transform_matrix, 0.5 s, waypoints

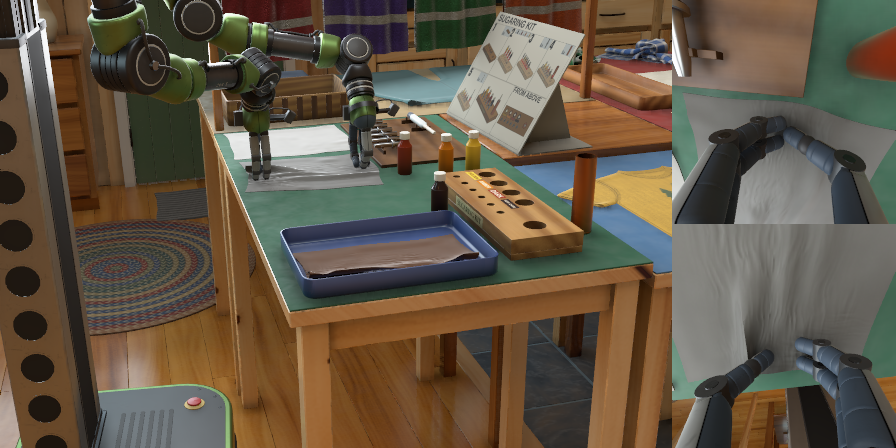R 339 153 818, 0 -3 -100, 11 -99 3, 23, tips 0 -19 145, 12 21 147, -12 21 147. L 568 174 814, -1 5 -100, 11 -99 -5, 0, tips 0 8 141, 12 -6 143, -12 -6 144. Base. Camera 305 -1665 1389, 10 93 -36, 99 -12 -3
right matrix: 0.994 0.107 0.003 0.339 0.107 -0.994 -0.034 0.153 -0.001 0.034 -0.999 0.818; gripper: 0.023; thumb: 0.000 -0.019 0.145; index: 0.012 0.021 0.147; middle: -0.012 0.021 0.147
left matrix: 0.994 0.113 -0.005 0.568 0.113 -0.992 0.050 0.174 0.001 -0.051 -0.999 0.814; gripper: 0.000; thumb: 0.000 0.008 0.141; index: 0.012 -0.006 0.143; middle: -0.012 -0.006 0.144
base: 0.000 0.000 0.000

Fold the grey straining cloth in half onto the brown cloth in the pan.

right matrix: 0.994 0.108 0.004 0.338 0.108 -0.993 -0.037 0.153 0.000 0.037 -0.999 0.815; gripper: 0.061; thumb: 0.000 -0.047 0.145; index: 0.012 0.029 0.147; middle: -0.012 0.032 0.147
left matrix: 0.994 0.112 -0.007 0.568 0.112 -0.993 0.048 0.174 -0.001 -0.049 -0.999 0.813; gripper: 0.051; thumb: 0.000 0.036 0.146; index: 0.012 -0.034 0.147; middle: -0.012 -0.035 0.147
